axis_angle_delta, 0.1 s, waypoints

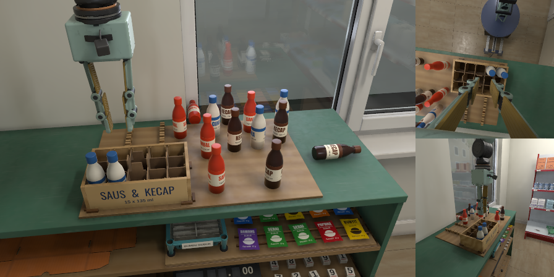R 649 -109 238, 1 0 -100, 0 100 0, 36. Base. Camera -77 -256 647, 83 -7 -55, -10 -99 -2

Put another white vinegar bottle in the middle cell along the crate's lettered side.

position: 6.8 -6.5 1.4; rotation: -0.15 0.99 0.03 0.4; gripper: 4.2
base: 0.0 0.0 0.0
